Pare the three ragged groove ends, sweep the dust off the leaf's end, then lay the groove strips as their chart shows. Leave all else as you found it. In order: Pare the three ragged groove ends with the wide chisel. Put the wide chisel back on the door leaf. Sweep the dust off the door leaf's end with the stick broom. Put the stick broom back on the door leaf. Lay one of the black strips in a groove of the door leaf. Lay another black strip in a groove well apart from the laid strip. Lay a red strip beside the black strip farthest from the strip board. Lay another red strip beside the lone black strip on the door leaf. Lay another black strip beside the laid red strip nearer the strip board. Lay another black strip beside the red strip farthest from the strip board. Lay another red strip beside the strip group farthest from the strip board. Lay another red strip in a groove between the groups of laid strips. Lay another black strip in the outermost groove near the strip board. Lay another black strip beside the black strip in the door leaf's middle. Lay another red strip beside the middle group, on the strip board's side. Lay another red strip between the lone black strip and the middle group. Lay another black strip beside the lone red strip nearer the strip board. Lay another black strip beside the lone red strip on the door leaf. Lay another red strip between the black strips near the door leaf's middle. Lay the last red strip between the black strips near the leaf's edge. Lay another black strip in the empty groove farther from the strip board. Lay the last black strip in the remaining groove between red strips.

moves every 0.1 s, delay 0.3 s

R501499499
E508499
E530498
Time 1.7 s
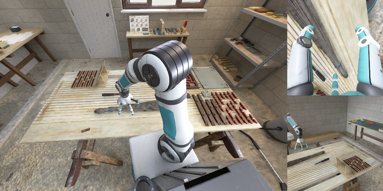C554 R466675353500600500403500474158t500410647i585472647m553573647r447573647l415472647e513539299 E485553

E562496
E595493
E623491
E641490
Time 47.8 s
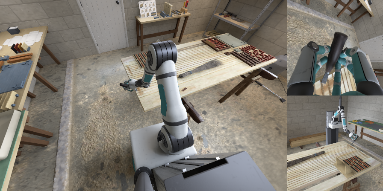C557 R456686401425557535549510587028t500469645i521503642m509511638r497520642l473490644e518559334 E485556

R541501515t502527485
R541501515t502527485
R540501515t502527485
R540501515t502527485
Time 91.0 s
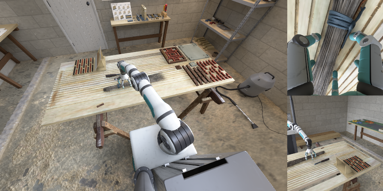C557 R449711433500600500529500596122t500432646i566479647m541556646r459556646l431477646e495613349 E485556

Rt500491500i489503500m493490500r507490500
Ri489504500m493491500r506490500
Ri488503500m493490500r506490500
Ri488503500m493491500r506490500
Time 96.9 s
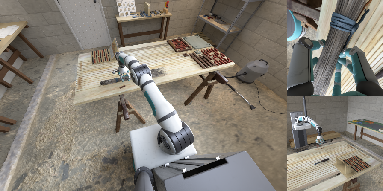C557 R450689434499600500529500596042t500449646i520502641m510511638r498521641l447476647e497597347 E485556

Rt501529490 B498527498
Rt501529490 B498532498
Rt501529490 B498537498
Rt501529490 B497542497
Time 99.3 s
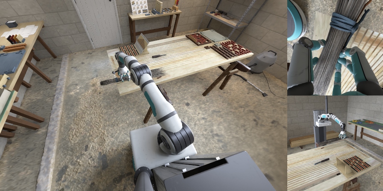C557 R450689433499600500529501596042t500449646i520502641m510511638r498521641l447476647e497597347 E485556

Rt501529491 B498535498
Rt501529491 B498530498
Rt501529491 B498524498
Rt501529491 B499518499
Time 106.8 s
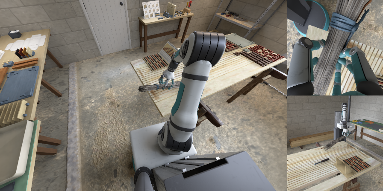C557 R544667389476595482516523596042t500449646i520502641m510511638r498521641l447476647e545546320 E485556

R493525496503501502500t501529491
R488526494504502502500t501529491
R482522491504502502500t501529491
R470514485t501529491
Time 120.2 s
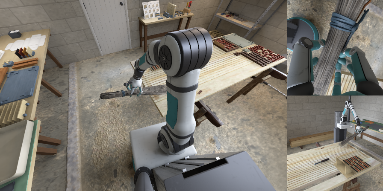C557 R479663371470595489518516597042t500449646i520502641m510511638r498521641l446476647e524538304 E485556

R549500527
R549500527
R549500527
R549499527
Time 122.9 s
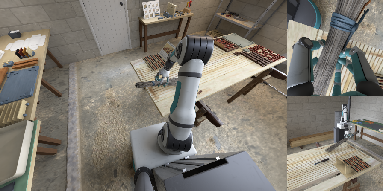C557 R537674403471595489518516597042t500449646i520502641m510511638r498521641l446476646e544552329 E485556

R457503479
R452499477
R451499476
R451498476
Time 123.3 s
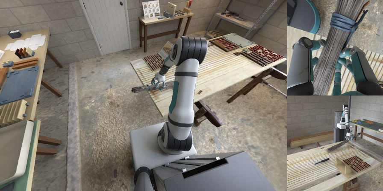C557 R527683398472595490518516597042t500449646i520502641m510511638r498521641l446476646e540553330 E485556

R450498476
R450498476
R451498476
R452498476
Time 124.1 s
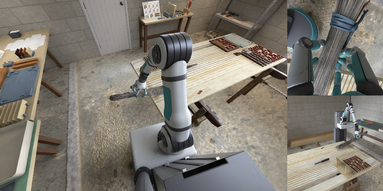C557 R483683378473596490518515597042t500449646i520502641m510511638r498521641l446476646e521547320 E485556

R451498477
R451498477
R451497476
R452497476
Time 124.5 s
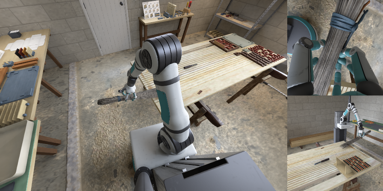C557 R461683368473596490518515597042t500449646i520502641m510511638r498521641l446476646e512546316 E485556

R452498476
R451498477
R451497477
R452496477
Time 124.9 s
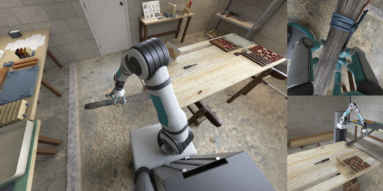C557 R439683358473596490518515597042t500449646i520502641m510511638r498521641l446476646e502548312 E485556

R454493478
R462484481
R471473485
R480463490
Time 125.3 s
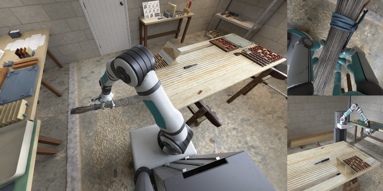C557 R420682350473596490518515597042t500449646i520502641m510511638r498521641l446476646e492552308 E485556

R488460494
R495473497
R500489499
R501498500
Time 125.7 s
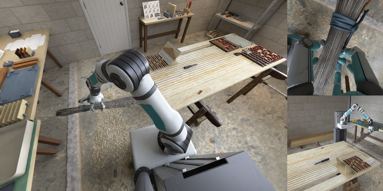C557 R404675343472595490518516597042t500449646i520502641m510511638r498521641l446476646e490551303 E485556

hold
R503497500
R512491505
R524486512
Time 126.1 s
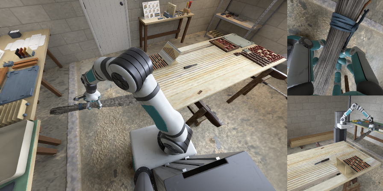C557 R402666342471595490518516597042t500449646i520502641m510511638r498521641l446476647e491549302 E485556

R537489519
R546495524
R549499526
R549499526
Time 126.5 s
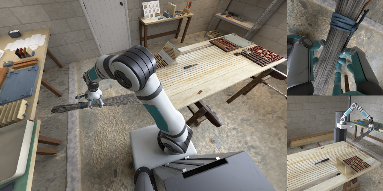C557 R407663345471595490518516597042t500449646i520502641m510511638r498521641l446476647e495547302 E485556

R549500525
R549499526
R550499526
R550499526
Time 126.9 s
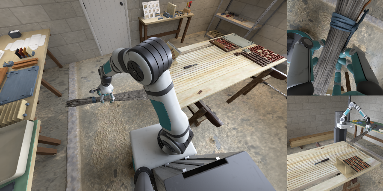C557 R427663355471595489518516597042t500449646i520502641m510511638r498521641l446476647e504543304 E485556

R549499526
R549500526
R549500526
R550499526
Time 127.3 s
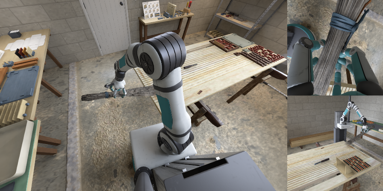C557 R448663367470595489518516597042t500449646i520502641m510511638r498521641l446476647e512541307 E485556

R549499526
R549499526
R549500526
R550499526
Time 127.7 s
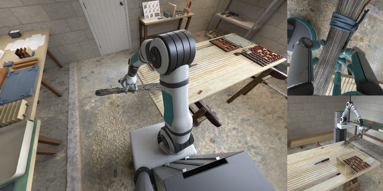C557 R469664378471595489518516597042t500449646i520502641m510511638r498521641l446476647e520541311 E485556

R550499526
R549499526
R549500526
R549500526
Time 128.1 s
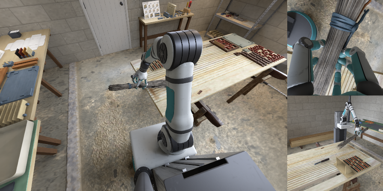C557 R487664388471595489518516597042t500449646i520502641m510511638r498521641l446476647e526543316 E485556

R549500526
R548500525
R544505522
R537509518
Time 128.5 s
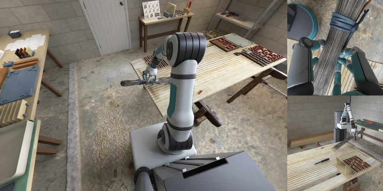C557 R511664401471595489518517597042t500449646i520502641m510511638r498521641l446476647e534548323 E485556

R525510512
R514508506
R505504501
hold
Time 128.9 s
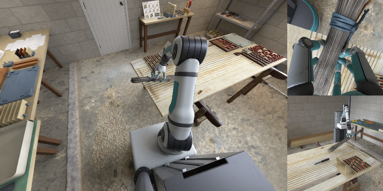C557 R528666410471595489518517597042t500449646i520502641m510511638r498521641l446476647e541554331 E485556

R500498499
hold
R500499499
R499503499
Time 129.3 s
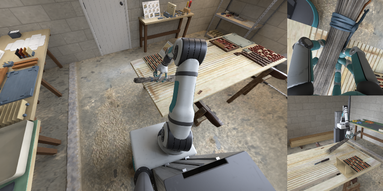C557 R534670413471595489518516597042t500449646i520502641m510511638r498521641l446476647e543556333 E485556

R497508498
R494516496
R491523494
R485524492
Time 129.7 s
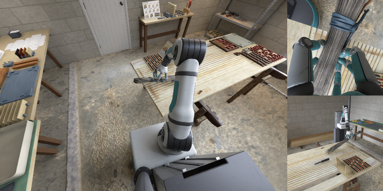C557 R533671413471595489518516597042t500449646i520502641m510511638r498521641l446476647e543556333 E485556

R477520488
R466511483
R457503479
R452499476
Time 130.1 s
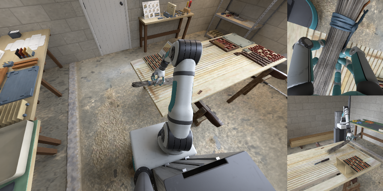C557 R528681410472595489518516597042t500449646i520502641m510511638r498521641l446476646e541559336 E485556

R450498475
R450498476
R451498476
R451498476
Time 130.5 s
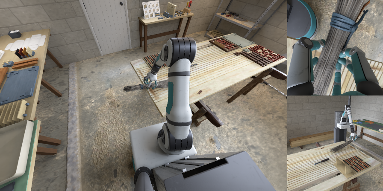C557 R509683401473596490518515597042t500449646i520502641m510511638r498521641l446476646e533555333 E485556

R451497476
R451497476
R451498476
R451498476
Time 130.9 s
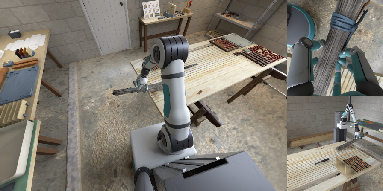C557 R487683391473596490518515597042t500449646i520502641m510511638r498521641l446476646e523552328 E485556

R451498476
R451497476
R451498476
R451498477
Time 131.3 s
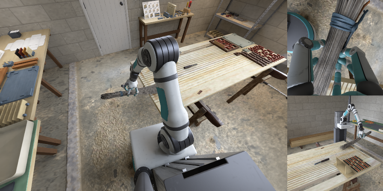C557 R468683383473596490518515597042t500449646i520502641m510511638r498521641l446476646e514551323 E485556

R451498476
R451497476
R451497476
R452497476
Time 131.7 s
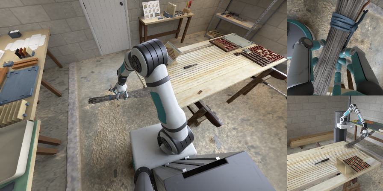C557 R443683371473596490518515597042t500449646i520502641m510511638r498521641l446476646e504551319 E485556

R452497477
R452496477
R455493478
R463482481
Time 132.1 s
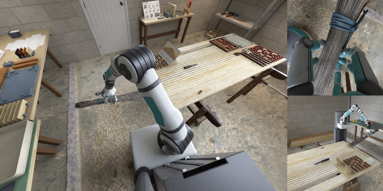C557 R421682361473596490518515597042t500449646i520502641m510511638r498521641l446476646e494554315 E485556

R472470486
R482461491
R490460494
R496473496
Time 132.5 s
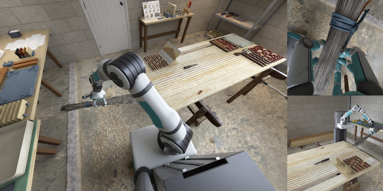C557 R403678353472595490518516597042t500449646i520502641m510511638r498521641l446476647e487558310 E485556

hold
R501498500
hold
hold
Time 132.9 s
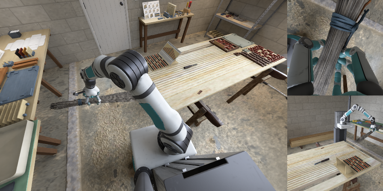C557 R398665351471595490518516597042t500449646i520502641m510511638r498521641l446476647e488554306 E485556

hold
hold
R503497500
hold
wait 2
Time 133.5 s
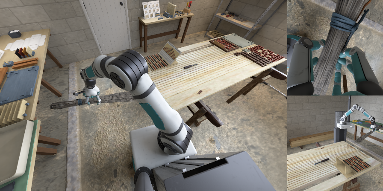C557 R398665351471595490518516597042t500449646i520502641m510511638r498521641l446476647e488554306 E485556

R513489505
R527481511
R541481517
R548486520
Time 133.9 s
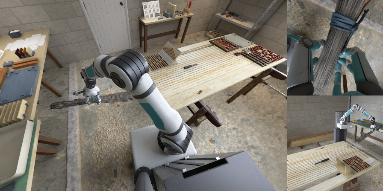C557 R398665351471595490518516597042t500449646i520502641m510511638r498521641l446476647e488553306 E485556

R550488522
R550489522
R552491521
R553492519
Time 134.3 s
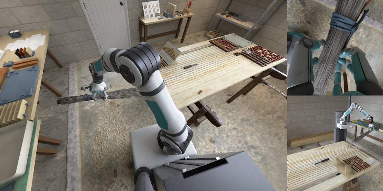C557 R414658358471595490518516597042t500449646i520502641m510511638r498521641l446476647e498547306 E485556

R554494516
R554496514
R554497514
R554497514
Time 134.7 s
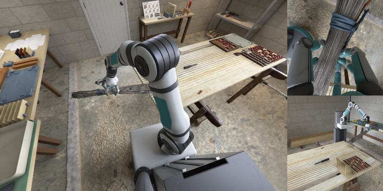C557 R436655367470595490518516597042t500449646i520502641m510511638r498521641l446476647e509542306 E485556

R555498514
R555497514
R555497514
R554497514
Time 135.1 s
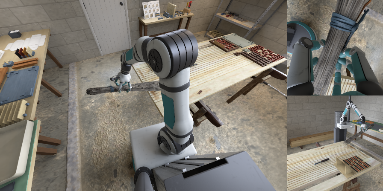C557 R459654374470595489518516597042t500449646i520502641m510511638r498521641l446476647e518539305 E485556

R554498514
R554498514
R553498513
R549498512
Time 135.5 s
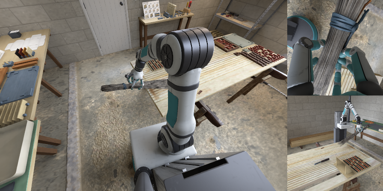C557 R482654380470595490518516597042t500449646i520502641m510511638r498521641l446476647e526538305 E485556

R537498509
R523498506
R511498502
hold
